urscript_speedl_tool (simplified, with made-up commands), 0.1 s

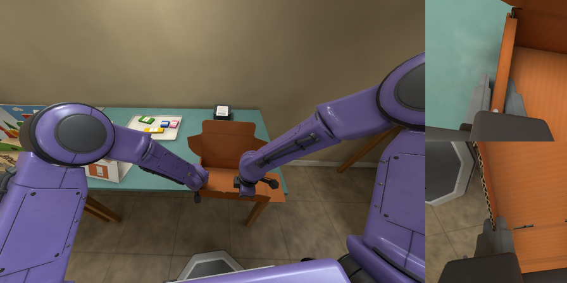R 124 576 247, 0 100 -2, 9 2 100, 3. L -66 613 360, -2 84 53, 99 8 -9, 17. Base. Camera 639, 0 72 69, 100 0 0

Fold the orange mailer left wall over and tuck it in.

right: speedl(in_tool([0.000, 0.000, 0.000, 0.00, 0.00, 0.00]), a=5)
right: rq_move(255)
left: speedl(in_tool([-0.009, 0.000, 0.006, -0.01, -0.01, -0.03]), a=5)
left: rq_move(168)
set_base([0.000, 0.000, 0.00])
